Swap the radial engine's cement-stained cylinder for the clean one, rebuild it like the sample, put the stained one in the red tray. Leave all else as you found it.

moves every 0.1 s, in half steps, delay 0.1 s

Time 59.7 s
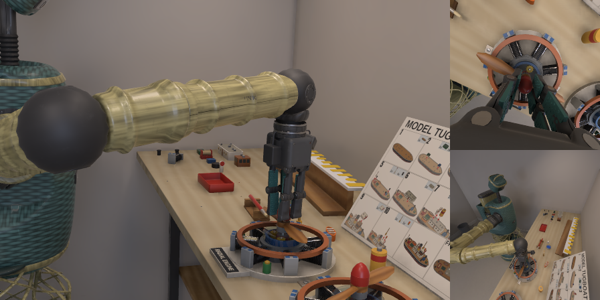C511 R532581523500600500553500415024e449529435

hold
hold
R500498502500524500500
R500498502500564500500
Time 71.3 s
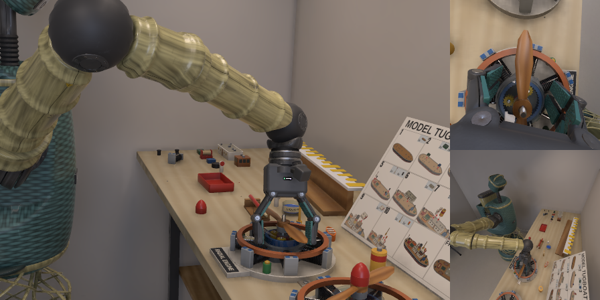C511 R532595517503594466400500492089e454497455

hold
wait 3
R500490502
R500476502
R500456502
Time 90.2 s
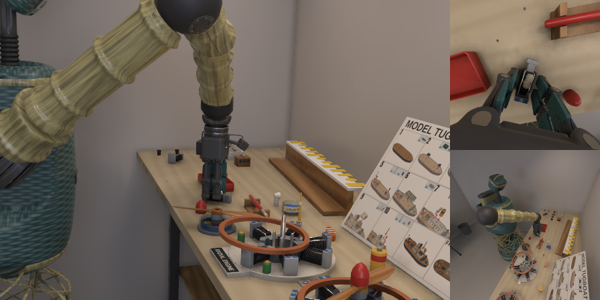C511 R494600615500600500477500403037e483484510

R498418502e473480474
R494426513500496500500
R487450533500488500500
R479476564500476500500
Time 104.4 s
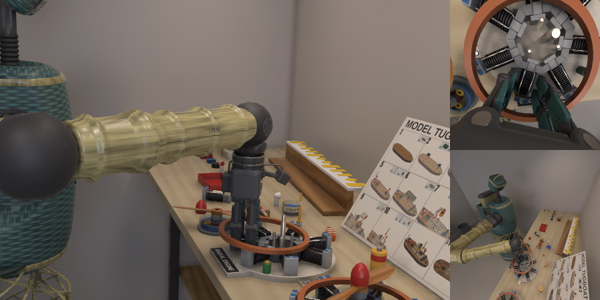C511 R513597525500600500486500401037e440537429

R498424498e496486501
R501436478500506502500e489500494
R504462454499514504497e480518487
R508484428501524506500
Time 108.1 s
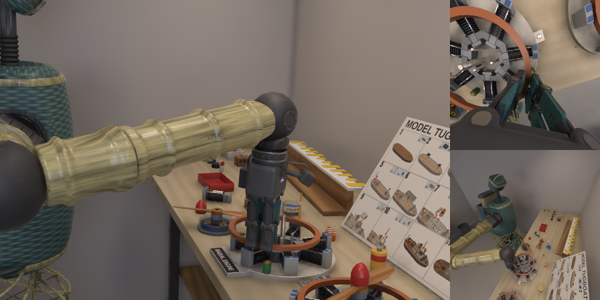C511 R520590504496600501464500407012e432546424

R516498498499500496500
R504498501
hold
hold
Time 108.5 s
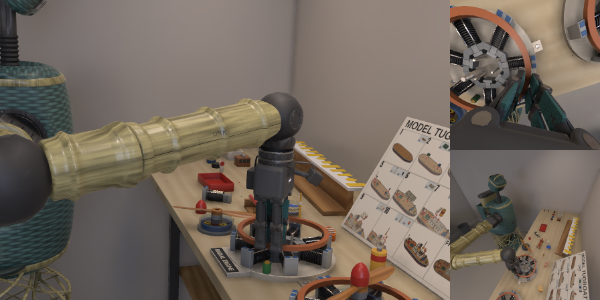C511 R524590503500600500464500407012e433544424

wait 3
R500504502
R500510502
R500516502
R500516502
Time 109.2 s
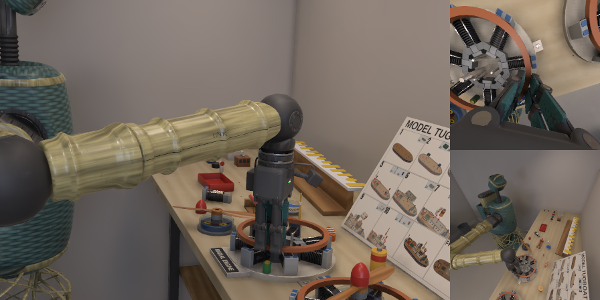C511 R524591503500600500464500407012e433544424

hold
hold
R500498500
hold
R500500502500500500517
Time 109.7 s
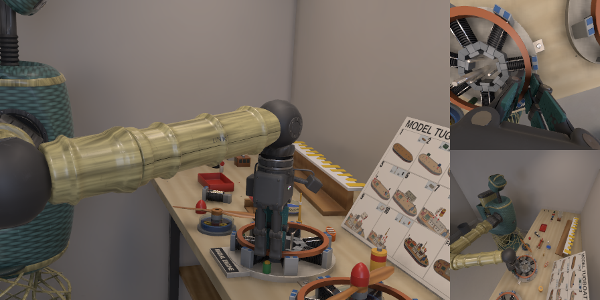C511 R524593503500600500464500407013e433545424

hold
hold
hold
hold
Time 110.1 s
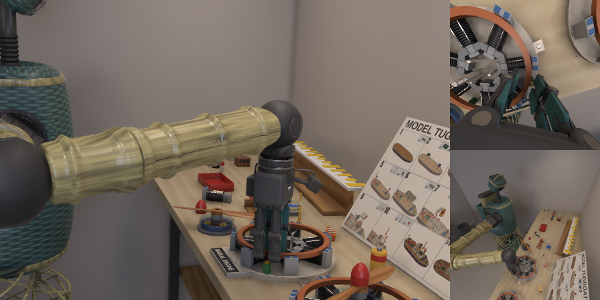C511 R524593503500600500464500407030e433544424

hold
R500482500
R500464502
R496450512498502498500
R490448527497502495514
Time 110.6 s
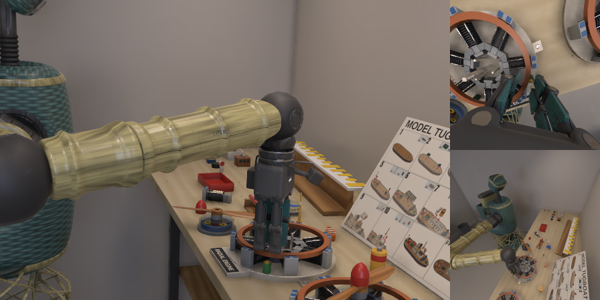C511 R524588503500600500464500407030e433543425

R478464554495502491500
R468486582496502487526e518474513
R462496602494504483500
R460498612492504483521
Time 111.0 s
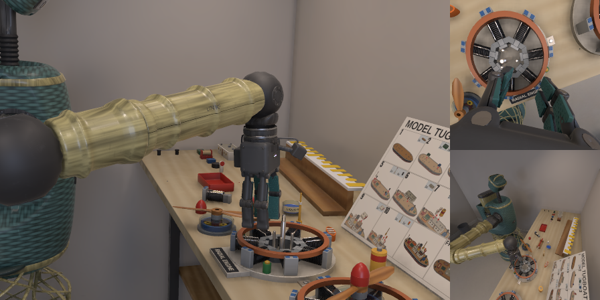C511 R520582514506600497463500407056e436538427

R457498617492504483500
R458498615493504481521e553424554
R456498615493504481500e558420563
R459502607494504483511
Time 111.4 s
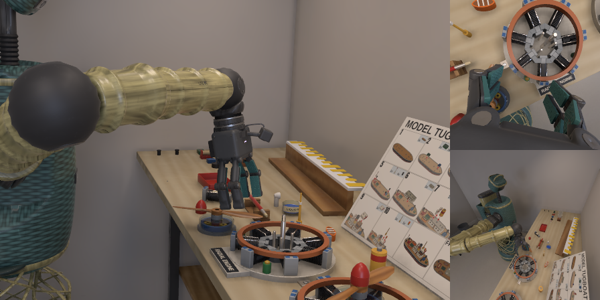C511 R510582542522597489459499409093e446522436

R467514588496504487500
R477528565497502492500
R487536535499500496500
R496536512e521508511
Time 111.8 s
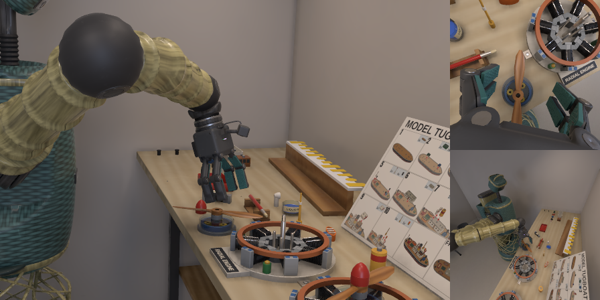C511 R503586559531594485457499410098e458506452

R500522502
hold
hold
hold
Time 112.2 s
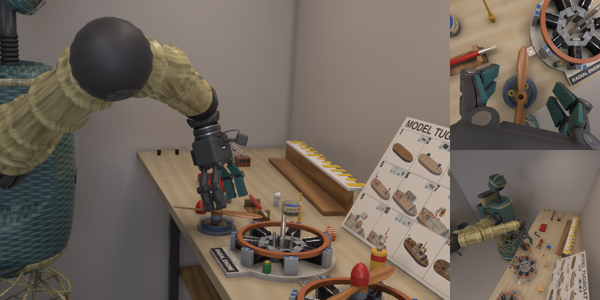C511 R503590560531594485457500410098e461507454

hold
hold
hold
R500514500
R500530500
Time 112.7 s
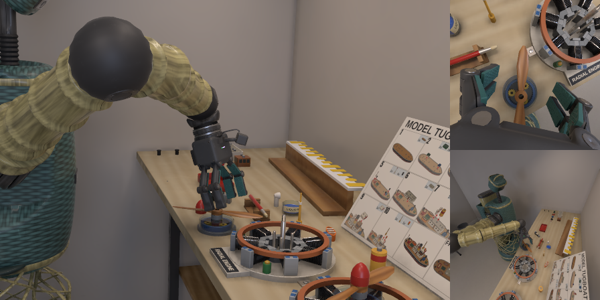C511 R503590560531594485457500410098e461507454

R500546500500502500500
R500552500
R500546500e518522503
R498532500e512518500
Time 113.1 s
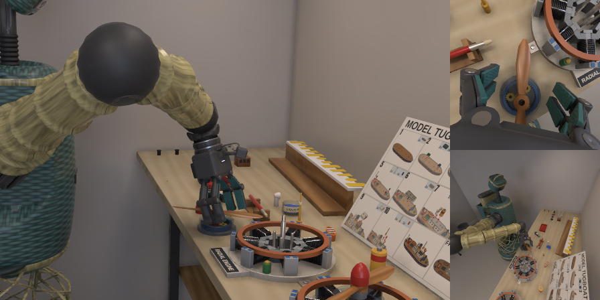C511 R503599560531594485456500410098e464509455

R498516500
R500504502
hold
R500500500500500500483
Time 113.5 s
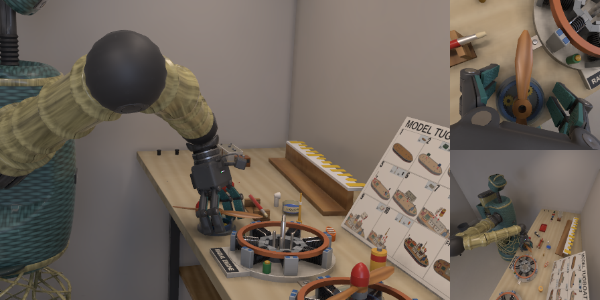C511 R503604560531594485457500410098e466511455

hold
hold
hold
hold
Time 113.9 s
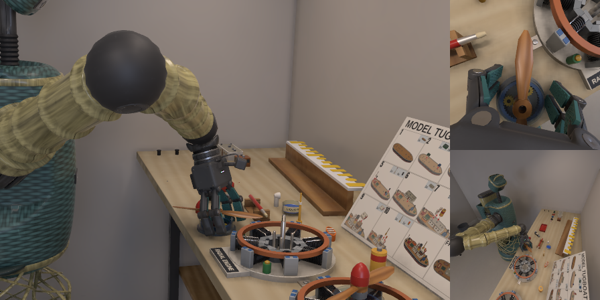C511 R503604560531594485457500410089e466512455

R500498502500500500492
hold
hold
R500500500
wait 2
R500488500
R500476500
R498456502
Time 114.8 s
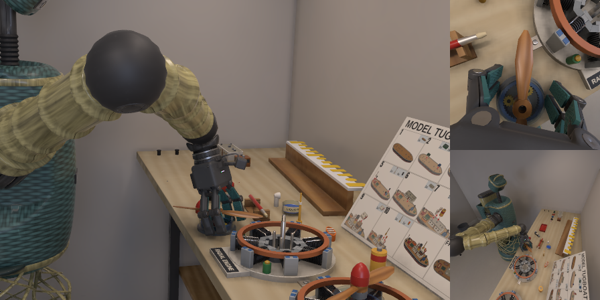C511 R503604560531594485457500410089e465511455

R498436502
R500422500e473480488
R502418498500502500500e473484488
R510430487500508500500
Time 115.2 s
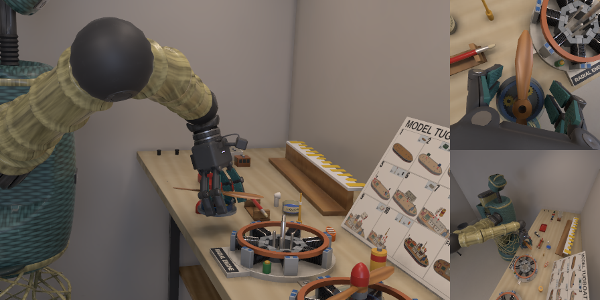C511 R503590559531594485457500410089e460507453

R518444474500518500500
R528466458500530500500
R540484443500542500500
R546496434498548500500e492514485
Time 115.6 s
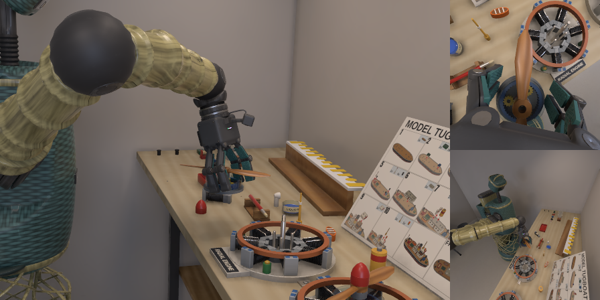C511 R507578554529594482445501417089e455505450

R548498430498550500500e496518485
R548500430498550500500
R548500430498550500500
R548500430498550500500
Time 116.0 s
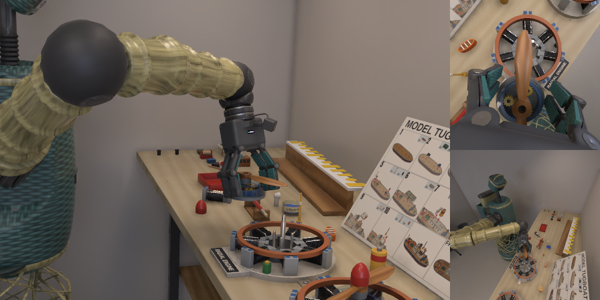C511 R516577540521594474421500439089e453509447

R548500430498550500500e499514492
R546500434498548500500
R538500443498540500500
R528498461498528498500
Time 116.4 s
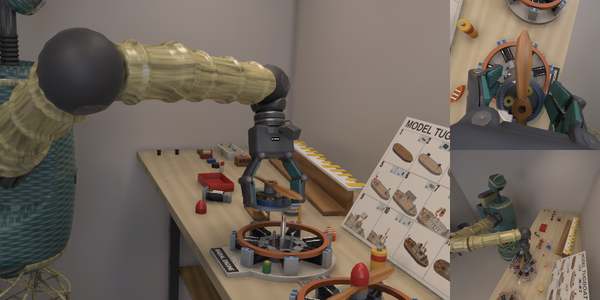C511 R526578525509594468404500473089e452511445

R517498478498518498500
R507498491
R502500498500502500500
hold
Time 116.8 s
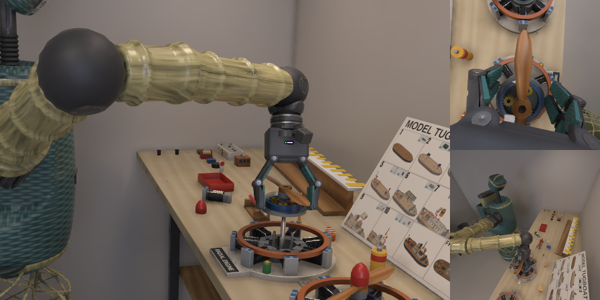C511 R532577517503594466400500492089e452511445

hold
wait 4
R500500500
R500504500500498500500
R500508502
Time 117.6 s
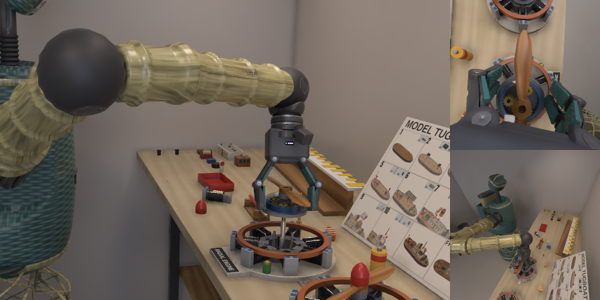C511 R532578517503594466400500492089e452511445

R500510502
R500508502
R498508502
R498510502
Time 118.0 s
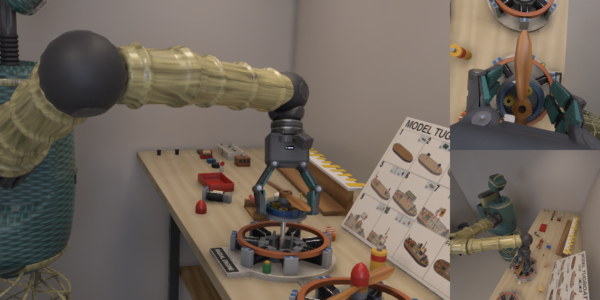C511 R532580517503594466400500491089e453512445

R500510500
R500510500
R500508502e504510499
R500508502
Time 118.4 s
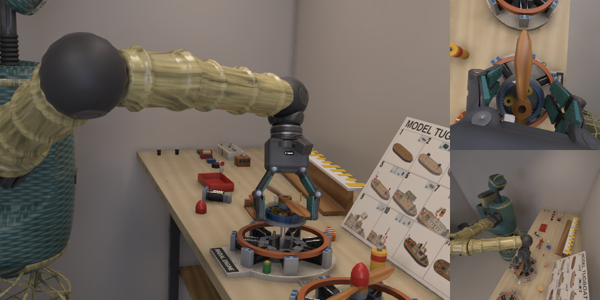C511 R532583517503594466400500491089e453512445

R500510502
R498510502
R500510500
R500508500
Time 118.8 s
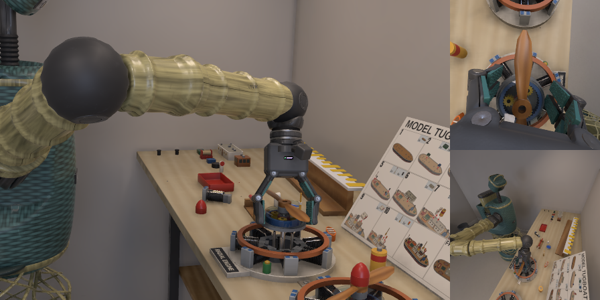C511 R532585517503594466400500491089e454514445

R500508502
R498510500
R498510500
R500510502
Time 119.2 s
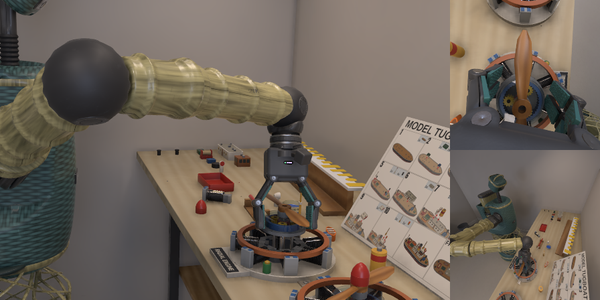C511 R532588517503594466400500491089e454515445

R500510502
R500510500
R500508500
R500508502
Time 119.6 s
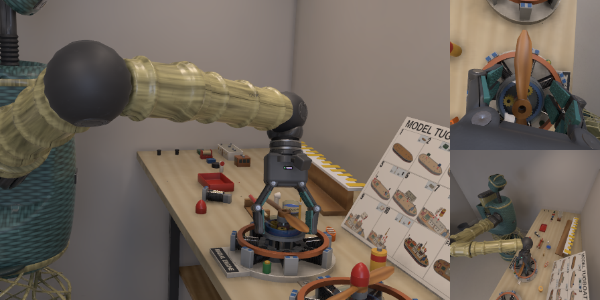C511 R532590517503594466400500491089e455515445

R500510502
R500510500
R498508500
R498508500
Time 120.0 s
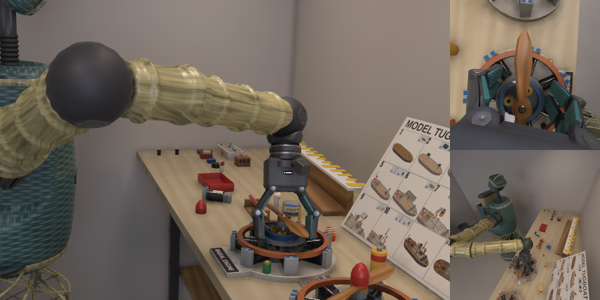C511 R532592517503594466400500491089e455516445

R500510500
R500510502
R500508502
Re502508498
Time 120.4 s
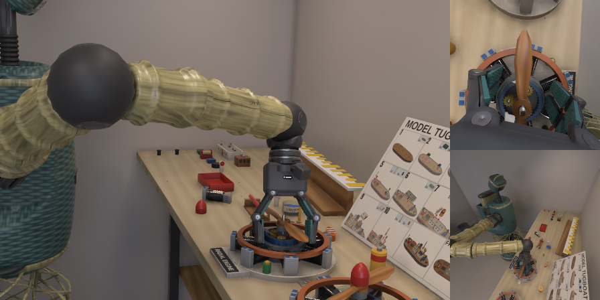C511 R532595517503594466400500491089e456516445

hold
hold
hold
R500498500500500500510
hold
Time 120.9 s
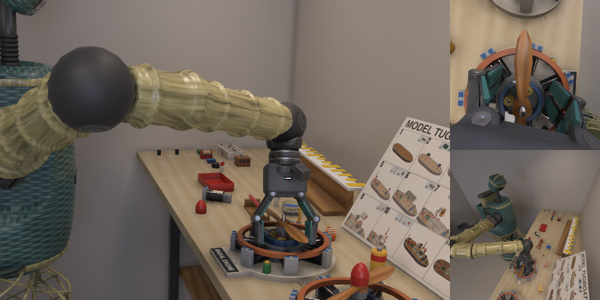C511 R532595517503594466400500491089e456517445

hold
R498500502
hold
hold
hold
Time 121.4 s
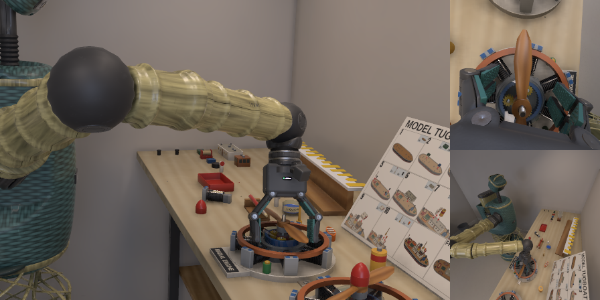C511 R532595517503594466400500491099e456517445

R500484500
R500466502
R497448506
R492440515500496500496
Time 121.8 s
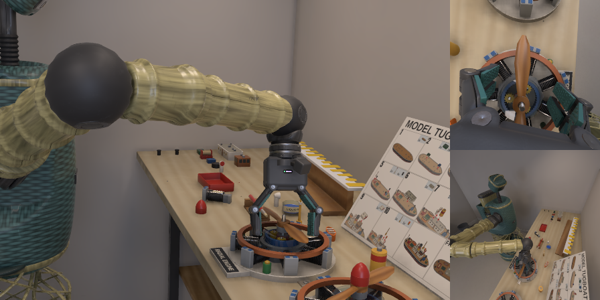C511 R532590517503594466400500491099e455516445

R479454537504488501500e494486501
R463476559508480501489e500494502
R453492578510474503500e505490509
R442496595512470504489e510484516
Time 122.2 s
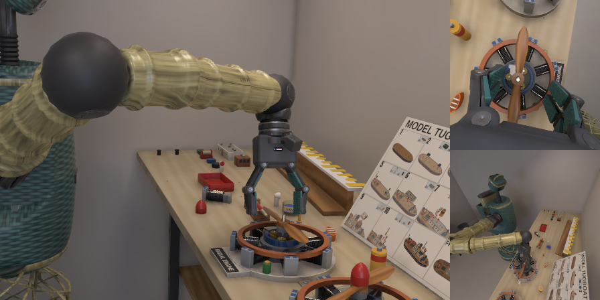C511 R526582527506595471402500480084e454512445

R439498603514468504500e516484518
R439500601513466506489e519484521
R439502601513466506500e522482527
R437502602515466508490e524480532
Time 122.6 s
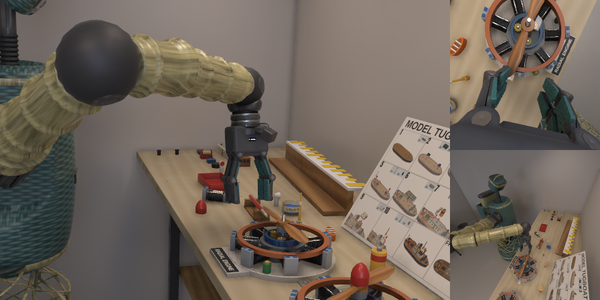C511 R513582548509598481410500456064e457508450

R437500602515466508500e529478538
R437500600513468510489e534478543
R437500600513468510500e537480550
R439502601513466510495e539480554
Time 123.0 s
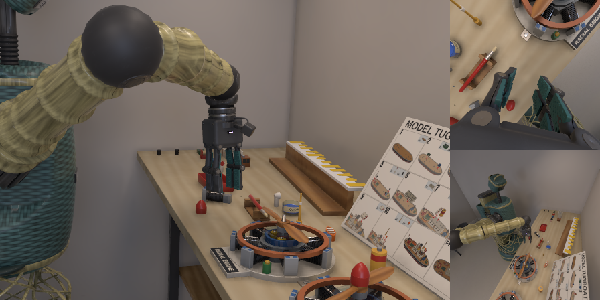C511 R499582570506599492424500435044e464503459

R445508589511470510500e539484554
R453514574509476509500e535492549
R469522548505484507500e530502534
R484528526503492505500
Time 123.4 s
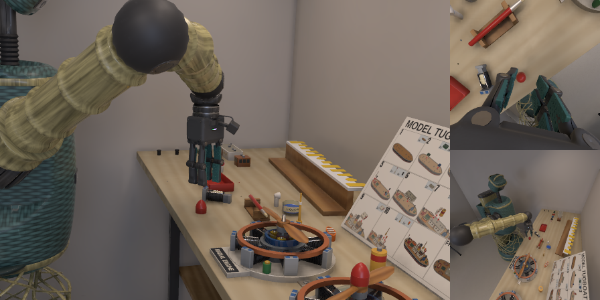C511 R488584588501600498439500421039e472499471

R495520509
hold
hold
hold
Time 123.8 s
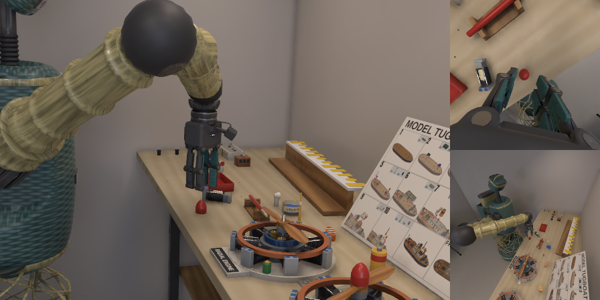C511 R487588590500600499440500420039e475500474

R500500502
hold
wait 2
R500516502
R500534502500498500500
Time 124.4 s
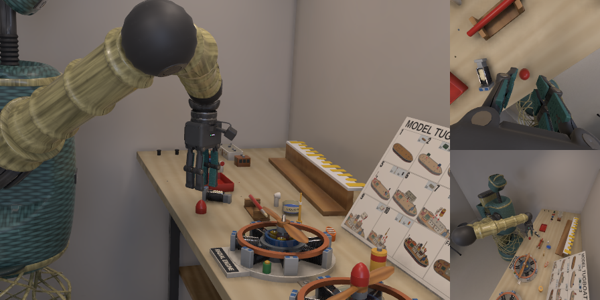C511 R487588590500600500440500420039e475500474

R502550502
R500558502e521520507
R500552502e521522509
R500538502e515516508
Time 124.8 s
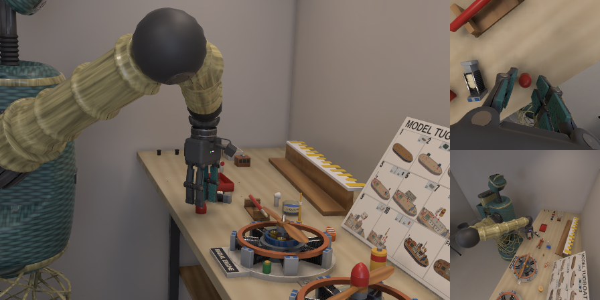C511 R487599590500600500441500419039e479503476

R500520502
hold
hold
R500498500500500498479
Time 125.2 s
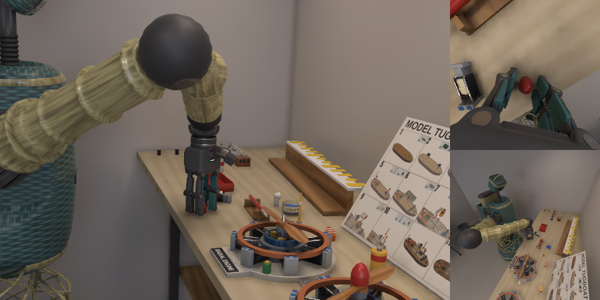C511 R487603591500600500441500419039e481505477

hold
hold
hold
hold
hold
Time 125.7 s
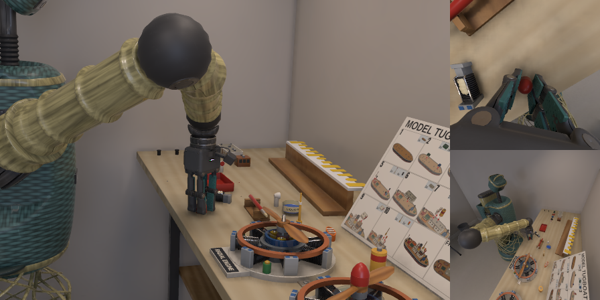C511 R487603591501600500441500419024e481505477

R500484502
R500464502
R498434500e478480487
R500410498e471476480
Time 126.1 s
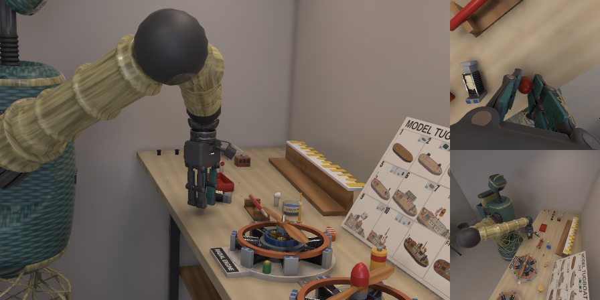C511 R487598591501600500441500419024e479503477

R505408491500496502500
R513420480500490502500
R530448456500476500500
R546476430500464500500e471546433
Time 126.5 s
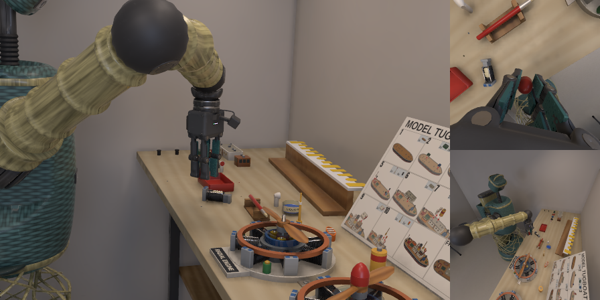C511 R489579587500600500446500416024e472499471

R557494411500456500500e470564423
R562500404498452500500e466564425
R564500402498450498500e465562434
R564502402498450498500e464560440
